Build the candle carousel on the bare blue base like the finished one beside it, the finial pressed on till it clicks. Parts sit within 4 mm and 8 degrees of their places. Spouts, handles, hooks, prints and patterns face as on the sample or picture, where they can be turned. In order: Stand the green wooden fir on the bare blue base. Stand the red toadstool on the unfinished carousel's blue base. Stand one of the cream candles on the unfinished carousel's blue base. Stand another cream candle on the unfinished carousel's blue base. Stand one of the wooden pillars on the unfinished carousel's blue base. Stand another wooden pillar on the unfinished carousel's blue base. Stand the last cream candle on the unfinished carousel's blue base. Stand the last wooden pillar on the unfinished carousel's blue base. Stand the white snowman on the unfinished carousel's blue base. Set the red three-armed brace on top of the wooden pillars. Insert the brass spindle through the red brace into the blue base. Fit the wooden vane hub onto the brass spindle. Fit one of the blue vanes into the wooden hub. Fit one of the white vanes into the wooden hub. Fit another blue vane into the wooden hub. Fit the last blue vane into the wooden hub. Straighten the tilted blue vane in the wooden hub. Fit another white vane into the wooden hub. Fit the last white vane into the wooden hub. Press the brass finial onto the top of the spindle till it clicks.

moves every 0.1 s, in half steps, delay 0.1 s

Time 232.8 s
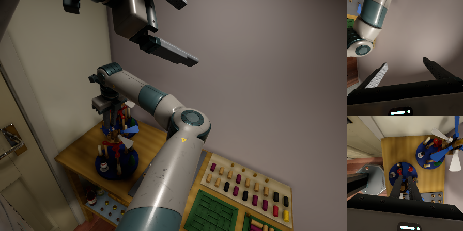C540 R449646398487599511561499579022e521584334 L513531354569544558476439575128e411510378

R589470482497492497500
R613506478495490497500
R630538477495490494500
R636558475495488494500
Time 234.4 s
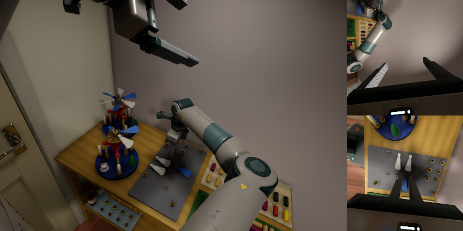C540 R523675386498600500541501591022e559598309 L513531354569544558476439575128e411510378

R539588491499494496500
R521568494
R507542497
hold
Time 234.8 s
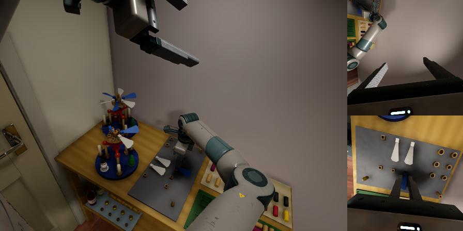C540 R531690385500600499537501593022e559606306 L513531354569544558476439575128e411510378

hold
R499500498500500500500
hold
hold
R499504498500500500503
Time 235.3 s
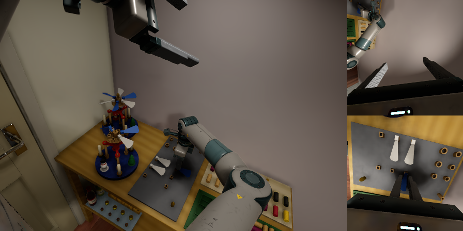C540 R532693385500600499537501593022e559607306 L513531354569544558476439575128e411510378

R497510500
R496520498
R496524498
R499524498503500500500
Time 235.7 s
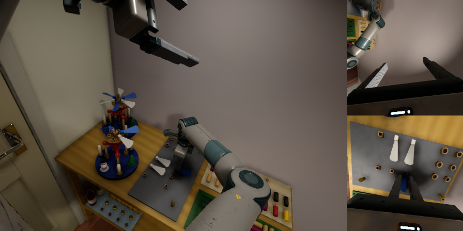C540 R531694385500600499537501593025e559608307 L513531354569544558476439575128e411510378

R499518498
R499512498
R499504498
hold
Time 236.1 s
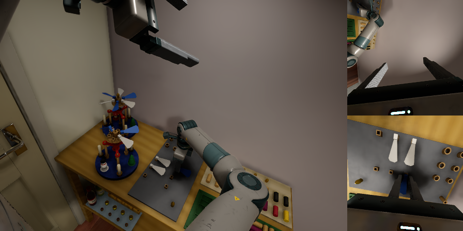C540 R531698385500600500537500593025e558610306 L513531354569544558476439575128e411510378

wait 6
R497498500
hold
hold
R499498498500500500476
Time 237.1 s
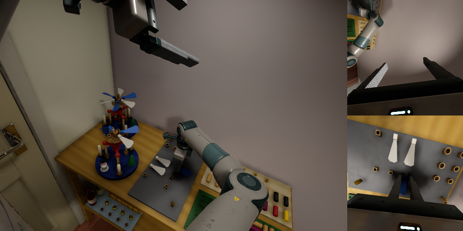C540 R531698385500600500537500593025e558610306 L513531354569544558476439575128e411510378

R500498497
hold
R500496497
R500486497
R500476497
R499466498
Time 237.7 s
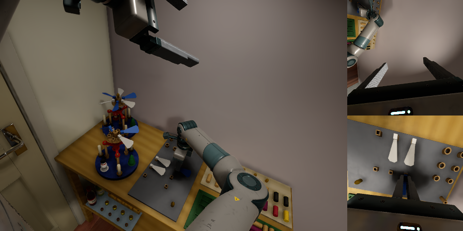C540 R531698385500600500537500593012e558610306 L513531354569544558476439575128e411510378

R497460497
R496452498500502500500
R493438498499508498500
R483414498499520498500
